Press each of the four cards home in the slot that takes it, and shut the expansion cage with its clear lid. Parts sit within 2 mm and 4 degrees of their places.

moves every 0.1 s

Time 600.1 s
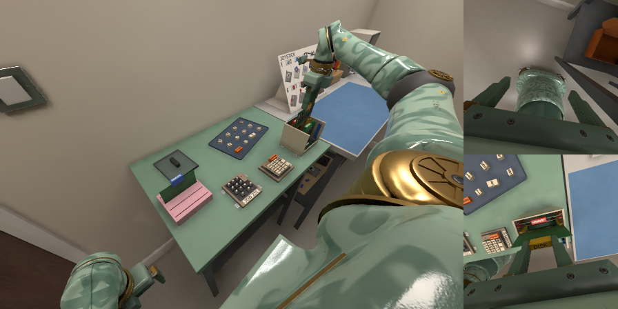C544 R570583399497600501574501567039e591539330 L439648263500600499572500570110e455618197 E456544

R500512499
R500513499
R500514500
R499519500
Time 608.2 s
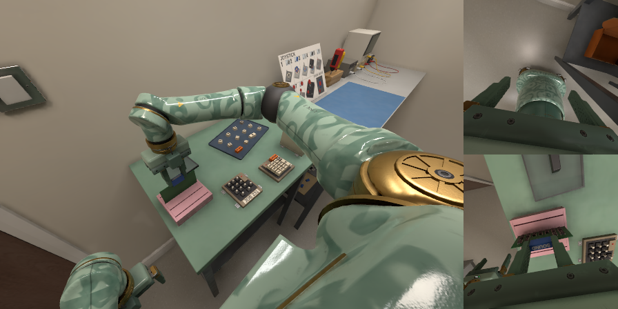C544 R457603328503600497571500571039e526551345 L439648263500600499572500570110e456618197 E456544

R500489499
R500476500
R500462501500501500500
R503452504500505500500
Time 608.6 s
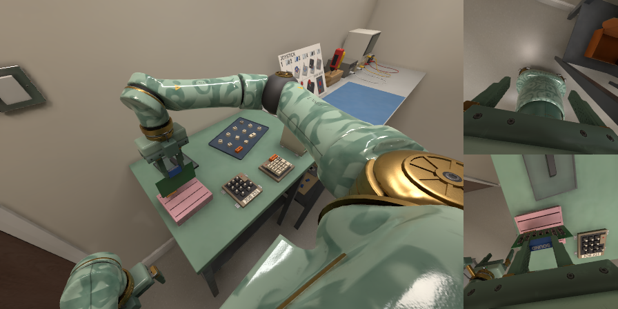C544 R457591328503600497572500569039e526545345 L439648263500600499572500570110e456618197 E456544

R515452510500516500500
R529459516500527499500
R543470522500536499500
R552480526501542499500
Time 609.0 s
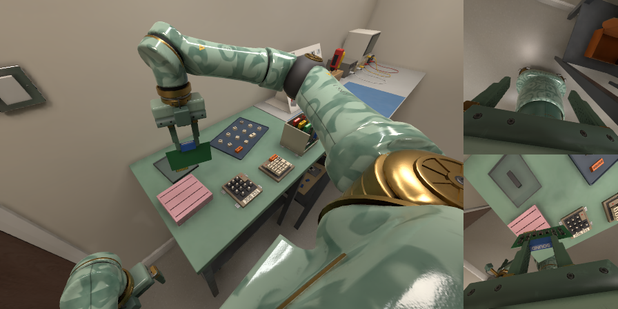C544 R471575336501600496595500531039e538537347 L439648263500600499572500570110e456618197 E456544

R555489527501544499500
R557496527500544499500
R558499528500544499500
R558500528501545499500
